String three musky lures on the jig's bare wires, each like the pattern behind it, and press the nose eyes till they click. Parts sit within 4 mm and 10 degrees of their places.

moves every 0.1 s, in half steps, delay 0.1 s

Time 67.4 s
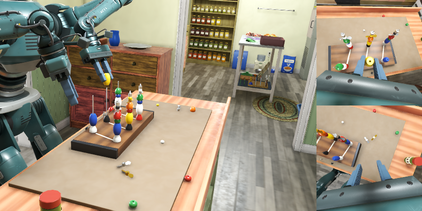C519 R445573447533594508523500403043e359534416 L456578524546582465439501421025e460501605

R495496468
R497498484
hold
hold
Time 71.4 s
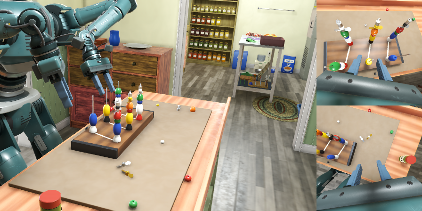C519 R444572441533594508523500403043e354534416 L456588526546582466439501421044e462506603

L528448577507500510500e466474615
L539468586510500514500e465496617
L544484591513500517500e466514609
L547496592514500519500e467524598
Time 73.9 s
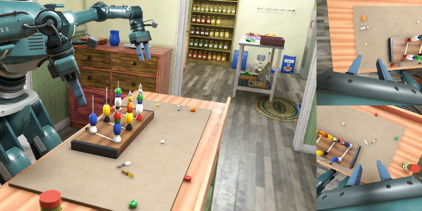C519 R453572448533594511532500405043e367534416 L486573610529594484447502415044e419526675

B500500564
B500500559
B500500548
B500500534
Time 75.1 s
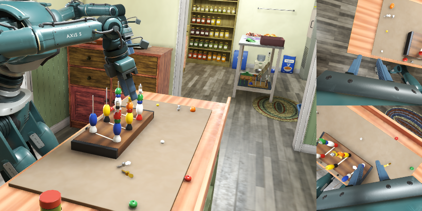C519 R484577471530594517549500413037e405535422 L467573640532594491470502405044e386526685

R572550458500536496500
R568546462500538494500
R564546464500536496500
R562548465500536496500
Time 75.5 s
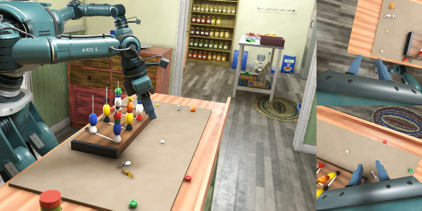C519 R500587462536593509525500403037e412537426 L467573640532594492470502405044e386526685

R560550465500536496500e539508522
R560552465500536494500
R564554466500538494500
R566562466500536496500
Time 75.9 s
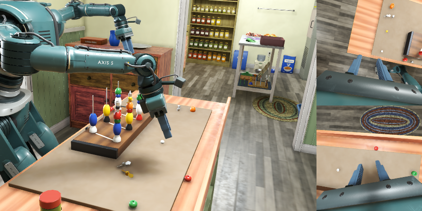C519 R513598454540592499499500400037e421540431 L467573640532594492470502405044e386526685

R566566466498534496500
R554566473498526496500
R539562480498518498500
R523548489500510498500
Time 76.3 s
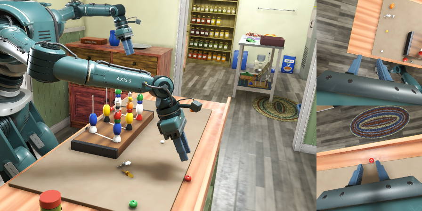C519 R527612447540591489475500403037e432546440 L467573640532594492470502405044e386526685

R510534497
R502518498
hold
hold
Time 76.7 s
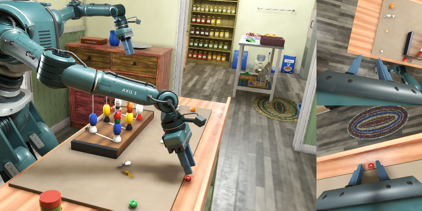C519 R530620446540591488471500404037e436551445 L467573640532594492470502405044e386526685

hold
R500508500
R500516498
R500524498
R500526498
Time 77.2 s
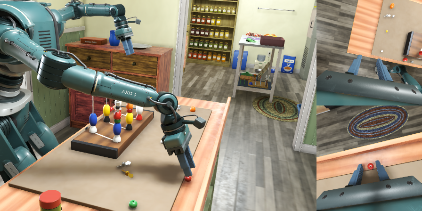C519 R530622445541591488471500404037e436551445 L467573640532594492470502405044e386526685

R500524500
R500518500e506502506
R500512500
R500506500
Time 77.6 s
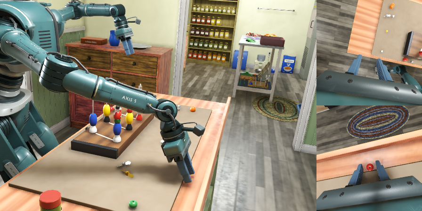C519 R530627445541591488471500404037e436553447 L467573640532594492470502405044e386526685

hold
hold
R500500500500500500463
hold
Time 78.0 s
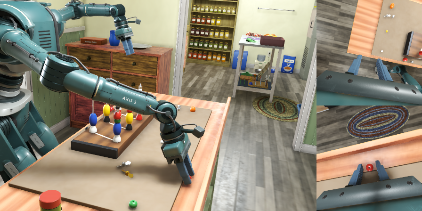C519 R530628445541591488471500404037e437554447 L467573640532594492470502405044e386526685

hold
hold
hold
hold
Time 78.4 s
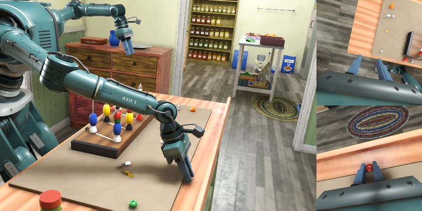C519 R530628445541591488471500404020e437554447 L467573640532594492470502405044e386526685

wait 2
R498480502
R496458508498500500500
R487434521498498500500
R478420537
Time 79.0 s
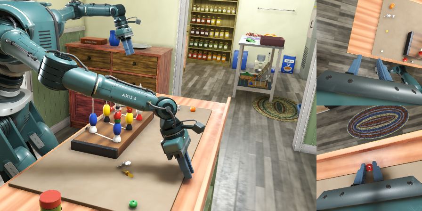C519 R529624446541590487471499404020e436551445 L467573640532594492470502405044e386526685

R473414545500496502500
R471416548500496502500
R469418550502496500500e481460479
R469418552502494500500
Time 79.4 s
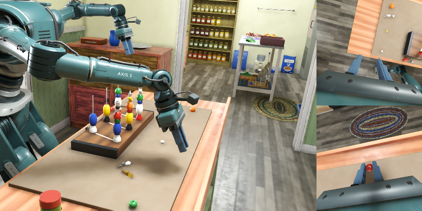C519 R524606455541590488473499404020e431543439 L467573640532594491470502405044e386526685

R469418552500494500500
R469420552500494502500
R469418552
R469420550500496500500
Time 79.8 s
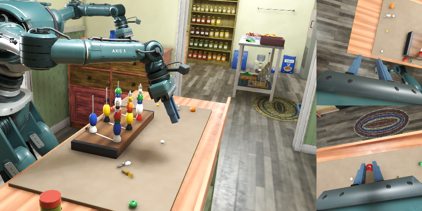C519 R517588467542590490477499403020e428536436 L467573640532594492470502405044e386525685

R471430544
R476442537e502474504
R484458527e504476506
R489474519
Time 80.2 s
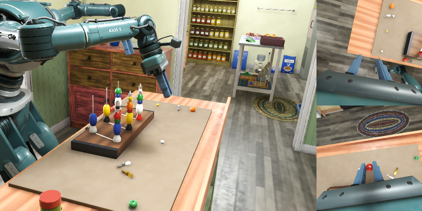C519 R511572476542590491479499402020e428531436 L467573640532594492470502405044e386525685

R493488510
hold
hold
hold
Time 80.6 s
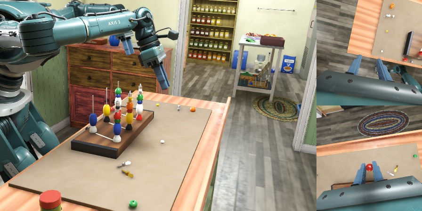C519 R509568479542590491479500402020e429529437 L467573640532594492470502405044e386526685

B500500495
B500500483
B500500467
B500500452
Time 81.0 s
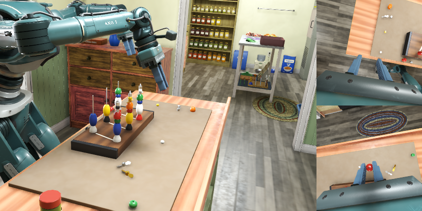C519 R506568474541590489476499403020e426529436 L470573636532594490467502406044e388526685

B500500441
B500500434
B500500435
B500500440
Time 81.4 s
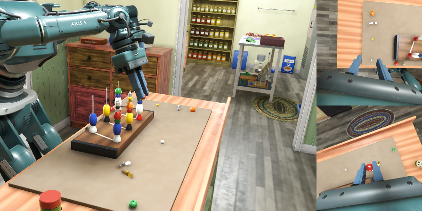C519 R490569449539590482458500409020e406529426 L484573615530594485450502413044e411526678

B500500450
B500500464
B500500482
hold
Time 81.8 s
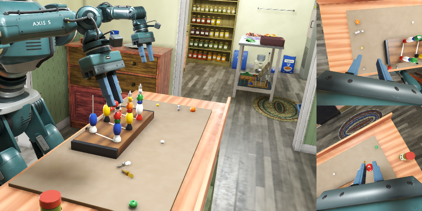C519 R475569432536590477447500415020e386529421 L491573598527594481439502421044e430526669

hold
hold
hold
R499500502 L502502499
R496502520 L516510497
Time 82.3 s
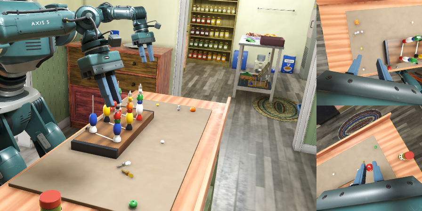C519 R475569433536590477446500416020e385529421 L491573598527594481439502421044e430526669

R493502540 L536522495
R490504568 L562538491500498500500
R484506591 L580548488498496499500
R482506600 L588554488498494499500
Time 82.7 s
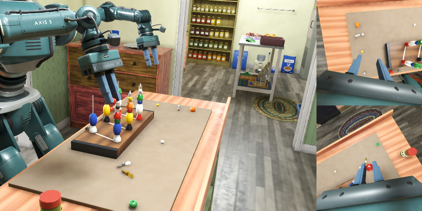C519 R473569441536590477446500416020e386529422 L499578597527594481439501421044e435524665

R481504600e535488519 L588556488499492496500e556492449
R481504600502496501500e538486522 L588558488498490494500e553498448
R481502600e543488524 L586558488496490495500e551510447
R481502600500494500500 L586560488496490495500e550522445
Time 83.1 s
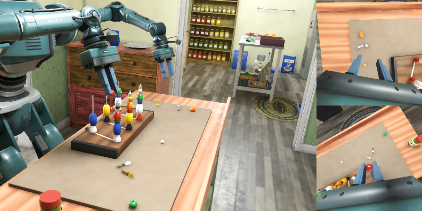C519 R469570463536590477447500415020e394527426 L518590594530594481444501417044e447523655

R479502601500494500500 L589560489498490494500e548526439
R479502601500494500500 L586560488498490494500e545534436
R479504601501494502500 L581560490498490494500e544540432
R481506600501494502500 L565562493499492496500
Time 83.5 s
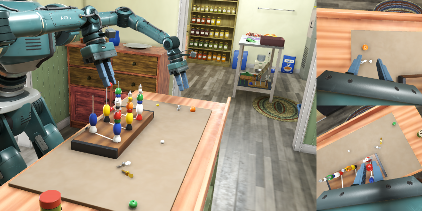C519 R464570485537590479451500413020e405525433 L536604591534592481450501414044e458529641

R481510600502494499500 L546558494499496496500
R480514598 L526546496
R479518596500498500500 L512532498499498498500
R483524582 L504516501
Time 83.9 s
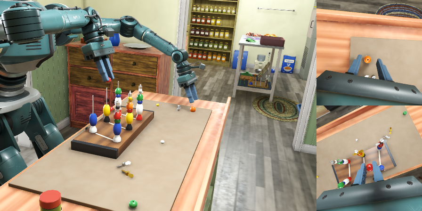C519 R460573507538590480454500411020e418524447 L547616589536592481453501412044e464538630

R486528565
R491526540e520504538
R496524520 L498500501
R498514507
